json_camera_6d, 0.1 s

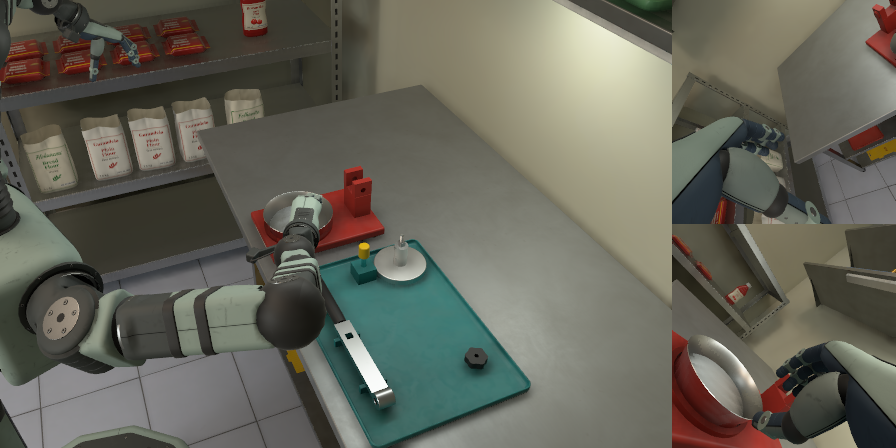R -61 -7 1271, 8 20 98, 8 -98 19, 39, tips 13 14 104, 17 68 105, 2 63 105, -11 64 102. L -461 -322 1331, 0 77 63, -73 44 -53, 81, tips 13 10 103, 18 -89 104, 3 -89 105, -11 -90 102. Base. Camera 915, -1 -77 -64
{"right": {"position": [-0.061, -0.007, 1.271], "rotation": [-0.993, -0.060, 0.098, 0.078, -0.979, 0.191], "gripper": 0.039, "thumb": [0.013, 0.014, 0.104], "index": [0.017, 0.068, 0.105], "middle": [0.002, 0.063, 0.105], "ring": [-0.011, 0.064, 0.102]}, "left": {"position": [-0.461, -0.322, 1.331], "rotation": [0.684, 0.460, -0.566, -0.730, 0.437, -0.526], "gripper": 0.081, "thumb": [0.013, 0.010, 0.103], "index": [0.018, -0.089, 0.104], "middle": [0.003, -0.089, 0.105], "ring": [-0.011, -0.090, 0.102]}, "base": [0.000, 0.000, 0.000]}

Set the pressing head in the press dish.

{"right": {"position": [-0.017, -0.011, 1.258], "rotation": [-0.984, -0.119, 0.134, 0.158, -0.930, 0.332], "gripper": 0.055, "thumb": [0.013, 0.006, 0.104], "index": [0.018, 0.075, 0.105], "middle": [0.003, 0.073, 0.105], "ring": [-0.010, 0.073, 0.102]}, "left": {"position": [-0.461, -0.322, 1.331], "rotation": [0.684, 0.459, -0.567, -0.730, 0.437, -0.526], "gripper": 0.081, "thumb": [0.013, 0.010, 0.103], "index": [0.018, -0.089, 0.104], "middle": [0.003, -0.089, 0.105], "ring": [-0.011, -0.090, 0.102]}, "base": [0.000, 0.000, 0.000]}
